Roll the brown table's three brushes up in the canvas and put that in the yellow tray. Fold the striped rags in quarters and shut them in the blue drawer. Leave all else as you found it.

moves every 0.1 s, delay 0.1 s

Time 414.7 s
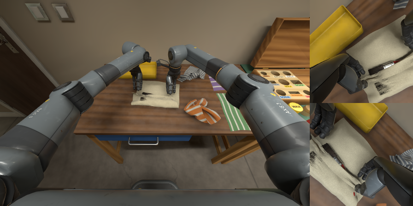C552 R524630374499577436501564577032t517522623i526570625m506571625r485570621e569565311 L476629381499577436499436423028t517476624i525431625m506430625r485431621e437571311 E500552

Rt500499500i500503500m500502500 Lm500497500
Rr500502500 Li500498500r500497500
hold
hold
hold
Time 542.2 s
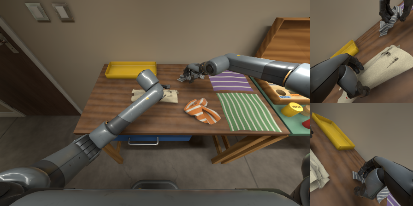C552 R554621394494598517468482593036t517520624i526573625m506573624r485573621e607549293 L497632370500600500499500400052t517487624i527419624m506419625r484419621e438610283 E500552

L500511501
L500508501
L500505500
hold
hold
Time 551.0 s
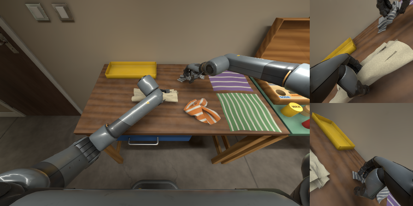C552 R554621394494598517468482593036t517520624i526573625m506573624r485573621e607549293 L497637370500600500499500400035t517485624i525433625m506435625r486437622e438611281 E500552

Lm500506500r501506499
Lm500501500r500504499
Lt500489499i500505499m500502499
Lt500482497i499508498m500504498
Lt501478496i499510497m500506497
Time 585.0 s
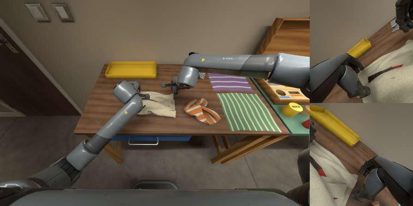C552 R530624366500600500505500600054t517511624i527580625m506581625r484581621e600542299 L476629364500598519499519402051t517486624i526421625m506418624r484419621e423616264 E500552

R502494495500499500500t500500499 L501507498t500495499i500503499m500503500
R501495495t500504500i500497500m500498500 L500506500501500500500t500502500i500498500m500501501
R501495495500499500500t500502500i500500499m500499500 L500506500
R501495494i500501500 L500506500
R502495494500499500500 L500505500
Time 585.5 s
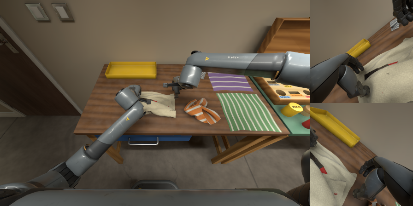C552 R531621363500600501504499600049t517514624i527579624m506580625r484580621e602540297 L476633363500598521499521402049t517486623i527421625m506420625r484419621e423617261 E500552

R502495495 L500504500
R501494495499499500500 L500503500
R501495495 L500503500
R501495495500499500500
R501496495 L500501499
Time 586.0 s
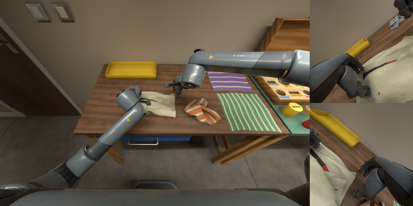C552 R532618360500600500502500600050t517514624i527580625m506580625r484580621e604538294 L476635363500598521499521402050t517486623i527420625m506420625r484419621e423617261 E500552

R501497497
L500500500
hold
R500500500
hold
hold
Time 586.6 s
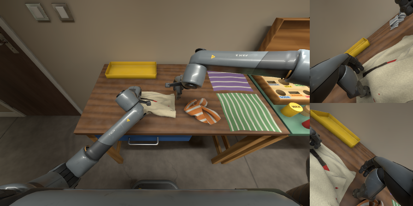C552 R532617359500600500502500600050t517514624i527580625m506580625r484580621e605538294 L476635363500598521499521402050t517486623i527420625m506420625r484419621e423617261 E500552

L497501500t500497500i500503500m500503500r500503500
L494502500t500495500i500505500m500506500r500505500
L493502500r500505500
L494501501t500496500i500505500m500506500r500505500e493498500
Lt500496500i500505500m500506500r500506500
L499500500i500505500m500506500r501506500
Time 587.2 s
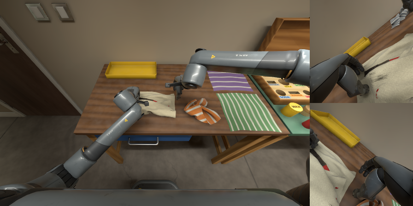C552 R532617359500600500502500600050t517514624i527580625m506580625r484580621e605538294 L474636363500598521499521402038t517481623i526427625m506427625r485426621e421617260 E500552

Lt500496500i500505500m500506500r501506500
Lt500496500i500505500m500506500r501506500
L500499500t500496500i500505500m500506500r501506500
Lt500496500i500505500m500506500r501506500
Lt500496500i500505500m500506500r501506500
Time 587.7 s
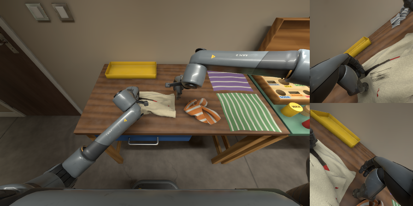C552 R532617359500600500502500600050t517514624i527580625m506580625r484580621e605538294 L473635363500598521499521402023t517475624i525434625m506437625r486436621e421617260 E500552

L499500500t500496500i500505500m500506500r501506500
Lt500495500i499505500m500506499r501506499
L500499500t500495500i499505500m500506499r501506499
L500499500t500495500i499506500m500506500r501506500
Lt500495500i499506500m500505500
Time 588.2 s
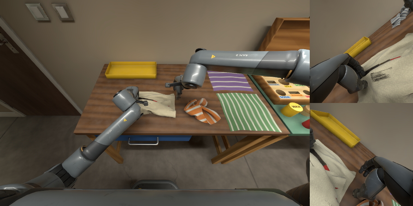C552 R532617359500600500502500600050t517514624i527580625m506580625r484580621e605538294 L473635363500598521499521402008t517469624i524442625m506446624r487445621e421617260 E500552

Lt500495500i499506500m500505500r500505500
L499499500t500495500i499506499m500504500r500505500
Lt500494500i499506499
Lt500494500
Lt500493499
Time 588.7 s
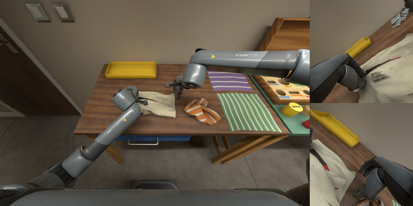C552 R532617359500600500502500600050t517514624i527580625m506580625r484580621e605538294 L473635364500598521499521402000t517464625i524449625m506451626r487452621e420617260 E500552

Lt500491497i500505498m500503498
Lt502480492i499512495m500507496
Lt503471487i499517493m500509495
Lt504468486i498519492m500510495
Lt504469486
hold
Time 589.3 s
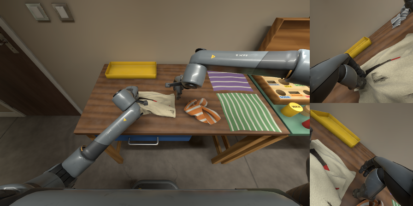C552 R532617359500600500502500600050t517514624i527580625m506580625r484580621e605538294 L473635364500598521499521402000t516463624i524450625m506452625r487452621e420617260 E500552

hold
L500497500
L500494499
L501491497
L501489496
L501488496
L501489496
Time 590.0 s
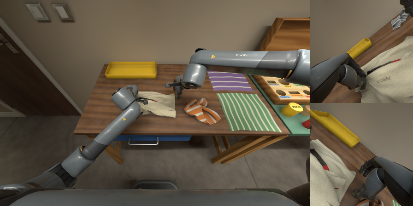C552 R532617359500600500502500600050t517514624i527580625m506580625r484580621e605538294 L473631362500598522499522402000t516463624i524450625m506452625r487452621e420616261 E500552

L501491497
L500494498
hold
hold
hold
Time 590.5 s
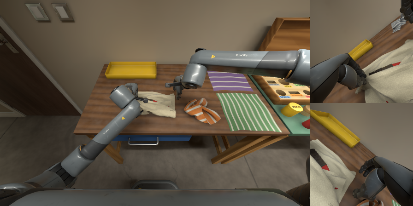C552 R532617359500600500502500600050t517514624i527580625m506580625r484580621e605538294 L474627361500598521499521402000t516463624i524450625m506452625r487452621e421616261 E500552

hold
L501497498
L501493495501500500500
L501490492
L501489491502500500500
L502489490502500500500
L503490489502500500500
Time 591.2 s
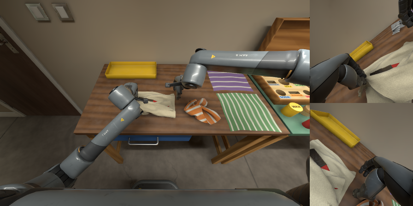C552 R532617359500600500502500600050t517514624i527580625m506580625r484580621e605538294 L474623358500597524499524403000t516463624i524450625m506452625r487452621e420617259 E500552

L502492489502500500500
L502493488502500500500
L502494487503500500500
L502496487503500500500
L502497486503500500500
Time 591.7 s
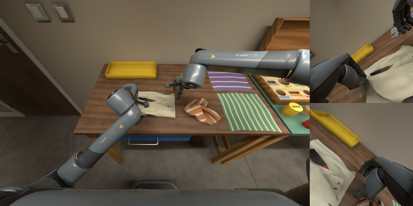C552 R532617359500600500502500600050t517514624i527580625m506580625r484580621e605538294 L475619351500596528499528404000t516463624i524450625m506452625r487452621e419618254 E500552

L502497486503500500500
L502497486503500500500
L503498485503500500500
L502499488502500500500e495499491
L501499492501500500500
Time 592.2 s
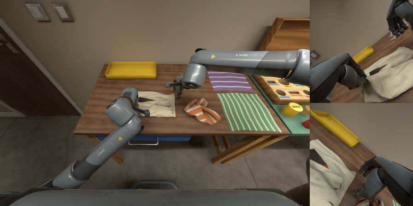C552 R532617359500600500502500600050t517514624i527580625m506580625r484580621e605538294 L477617344500594534499534406000t516463624i524450625m506452625r487452621e417618248 E500552

L501500496
hold
hold
hold
hold
R494502500498499500500t500505500i499494500m500495500r501494500
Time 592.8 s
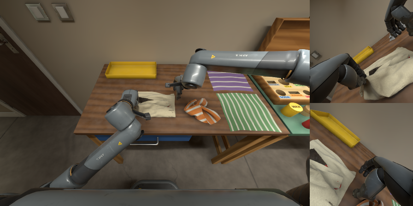C552 R532617359500600500502500600050t517514624i527580625m506580625r484580621e605538294 L477617342500594534499534406000t516463624i524450625m506452625r487452621e417618247 E500552

R488505500497499500500i499490500r501490500
R483508502495500500500i500495500m500495500r500495500
R480511502494500500500t500504500i500495500m500495500r500495500
R479513502493500499500t500504500m500495500
R480515501493500500500t499504500
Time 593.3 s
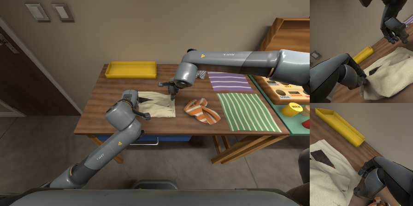C552 R523622360500599490501510599035t517520624i526571625m506571625r485571621e597542301 L477617342500594534499534406000t516463624i524450625m506452625r487452621e417618247 E500552

R480516501494500500500i500498500m500499500e479507514
R481517502494500500500t500507498i500496499m500498499e479509513
R486516502495500500500t500501500i500500499m500500499
R493516501497500500500i500501500m500501500
R498513500499500500500m500501501
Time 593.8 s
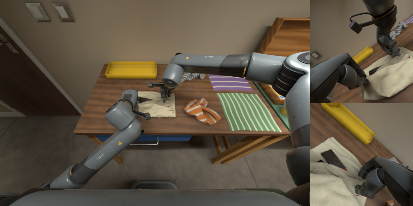C552 R515632360500598479501521598030t517524624i526569624m506570624r485570621e588547307 L477617342500594534499534406000t516463624i524450625m506452625r487452621e417618247 E500552

R500510499
R500507500
R500504500
hold
hold
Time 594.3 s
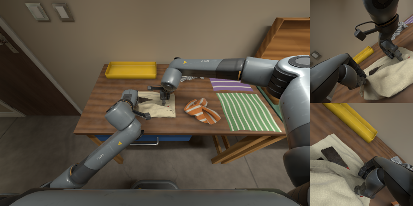C552 R515634360500598480501520598030t516523624i526570625m506570625r485570621e587548307 L477617342500594534499534406000t516463624i524450625m506452625r487452621e417618247 E500552

R500500500
hold
R500500500t500504500i500498500m500497500r500496500
R500501500t500506500i500495500m500494500r501494500
Rt500506500r501494500
R500501499t500505500i500495500m500494500r501494500
R500501499t500505500i500495500m500494500r501494500
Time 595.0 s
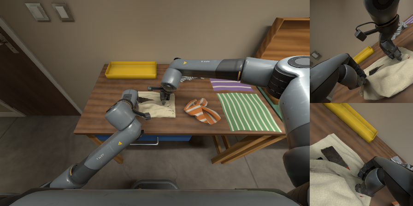C552 R515635360500598480501520598018t517530624i525565625m506564625r486563621e587549307 L477617342500594534499534406000t516463624i524450625m506452625r487452621e417618247 E500552

R500501498t500505500i500495500m500494500r501494500
R500500497t500505500i500495500m500494500r501494500
Rt500506500i500495500m500494500r501494499
R500500498t500506500i500495500m500494500r501494499
R500500497t500507500i499495500m500493499r501494500
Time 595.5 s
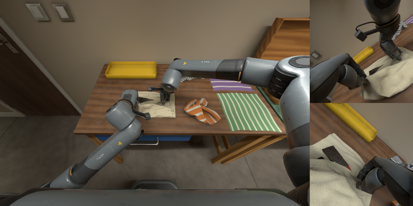C552 R514634359500598480501520598005t516536624i524557625m506556626r487554621e587548307 L477617342500594534499534406000t516463624i524450625m506452625r487452621e417618247 E500552

R500500497t501507500i499494500m500492499
R501500497t501504499i499493500m500492499r500496500
R501500498i499491498
R500499498t502514496i499491497m500497498
Rt503524492i499489495m500495496r500499500
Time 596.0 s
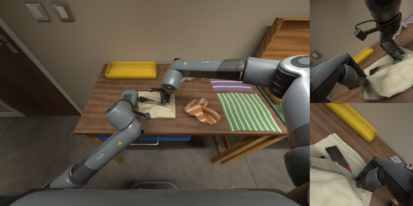C552 R515634358500598480501520598000t516537625i524551625m506550626r487548621e588548307 L477617342500594534499534406000t516463624i524450625m506452625r487452621e417618247 E500552

R500499499t504534486i499485493m500492495
Rt505535485i499483492m500490495
hold
Rt505535485
Rt505533485m500489494
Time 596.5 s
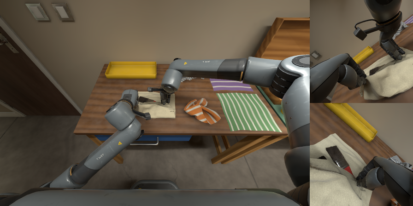C552 R515634358500598480501520598000t516541624i524553626m506551626r487548621e588548307 L477617342500594534499534406000t516463624i524450625m506452625r487452621e417618247 E500552

hold
hold
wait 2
R500497499
R500494498502500500500
R501492497504500500500
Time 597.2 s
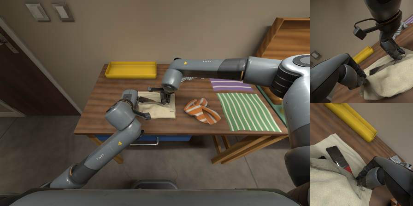C552 R515633357500598481501519598000t516541624i524553626m506552626r487548621e589547306 L477617342500594534499534406000t516463624i524450625m506452625r487452621e417618247 E500552

R502490497504500500500
R502489497504500500500
R502490496504500500500
R502492497504500500500
R501494498
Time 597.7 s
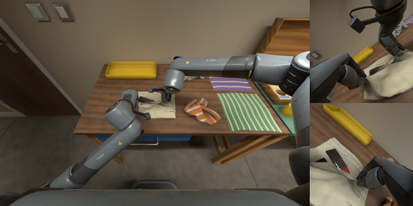C552 R516628356500599489501511599000t516541624i524553626m506552626r487548621e592544305 L477617342500594534499534406000t516463624i524450625m506452625r487452621e417618247 E500552

R500497499501500500500
hold
hold
R503494498 L498500499498500500500
R506488495 L497500497495500500500
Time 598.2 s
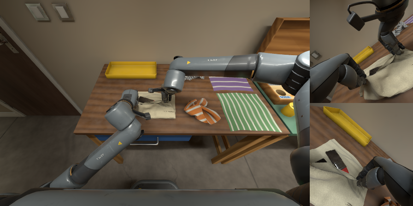C552 R516626355500599490501510599000t516541624i524553626m506552626r487548621e593543304 L477617342500594533499533406000t516463624i524450625m506452625r487452621e417618247 E500552

R508483492 L497499495493500500500
R509481489 L496499494491500500500
R510481486 L495499493490500500500
R509483485 L496500492489500500500
R508486485499500500500 L497500491489500500500
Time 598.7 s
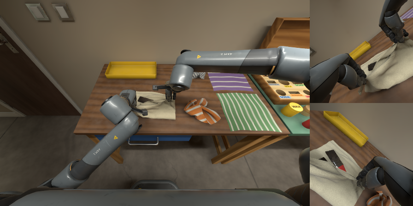C552 R521616349500599490501510599000t516541624i524553626m506552626r487548621e599537299 L474617338500599517499517401000t516463624i524450625m506452625r487452621e419619251 E500552

R507488483497500500500 L497500491490500500500
R507490481496500500500 L497501490490500500500
R507492479495501500500 L497501489490500500500
R507493477495500500500 L498502489489500500500
R506495476495500499500 L498503489489500500500
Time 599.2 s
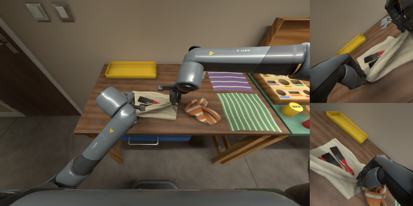C552 R525611338499599483501517599000t516541624i524553626m506552626r487548621e605533293 L473618332500600497499497400000t516463624i524450625m506452625r487452621e423619254 E500552

R504497477494500499500 L499503489490500501500
R502500478494500500500 L499504489490500501500
R502504478493500500500 L498506489490500500500e503500502
R502507478492500500500 L499508488490500500500
R501511479492500500500 L499510488490500500500
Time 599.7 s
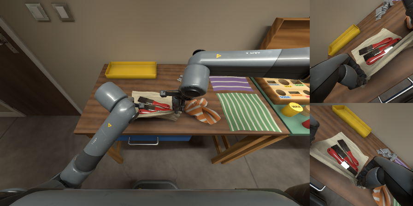C552 R526612325500596471501529596000t516541624i524553626m506552626r487548621e608533290 L472621325500598478499478402000t516463624i524450625m506452625r487452621e425620255 E500552

R501513480493500500500 L499510489490500500500
R501512484494500500500 L499508491492500500500e500500500
R501508489496500500500 L499506493494500500500e495498501
R500504494
R500501498499500500500 L499501499
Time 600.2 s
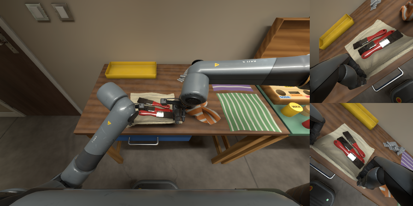C552 R526617317499593463501537593000t516542624i524554626m506552626r487548621e608536290 L472625320500594466499466406000t516462624i524450625m506452625r487452621e425620255 E500552

hold
R501500500 L500500500
hold
hold
R500502497 L500502498
R501505494499500500500 L500504496499500500500
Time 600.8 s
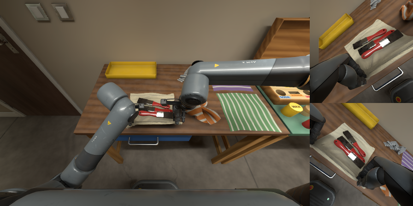C552 R526618317499593463501537593000t516542624i524554626m506552626r487548621e608536290 L472625320500594466499466406000t516462624i524450625m506452625r487452621e425620254 E500552

R501508491498500500500 L499506493498500500500
R501510489498500500500 L500507492497500500500
R501512488498500500500e499502501 L500507491497500500500
R501513488498500500500 L499507491497500500500
R501512489498500500500 L499507491497500500500
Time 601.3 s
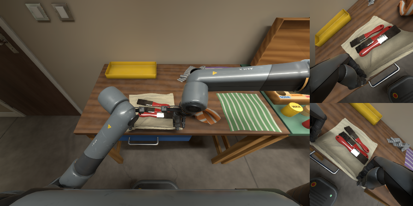C552 R526623311499591459501541591000t516542624i524554626m506552626r487548621e608537290 L472629316500592462499462408000t516462624i524450625m506452625r487452621e425620250 E500552

R500512489498500499500 L499507491
R500513489 L499507490498500501500
R500514490499499500500 L499507490498500500500
R500514490 L500507490498501500500
R501514491499500500500 L500506491498501500500
